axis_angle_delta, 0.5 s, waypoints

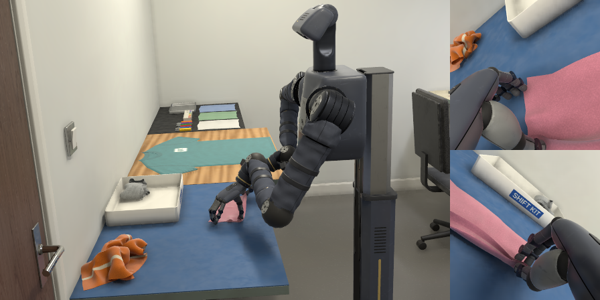R 312 -286 29, 41 1 -91, 91 1 41, 0, tips 16 38 123, 22 52 125, 4 53 125, -13 47 122, -28 50 109. L 383 -65 15, 1 0 -100, -98 -19 -1, 80, tips 15 1 124, 21 -94 125, 4 -94 126, -12 -95 121, -27 -95 107. Base. Camera 372 1731 748, 0 -97 -26, -100 1 -6

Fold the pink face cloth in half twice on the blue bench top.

right position: 0.0 0.0 0.0; thumb: 0.1 1.3 -0.5; index: -0.1 -0.9 -0.3; middle: 0.0 -0.4 -0.2; little: 0.0 0.0 0.0
left position: 0.0 0.0 -0.2; rotation: 0.75 -0.65 -0.09 0.2; gripper: 9.6; thumb: 0.1 1.2 -0.2; index: 0.0 -0.9 0.0; middle: 0.0 -0.8 0.0; ring: 0.0 -0.8 0.0; little: -0.1 -0.7 -0.4
base: 0.0 0.0 0.0
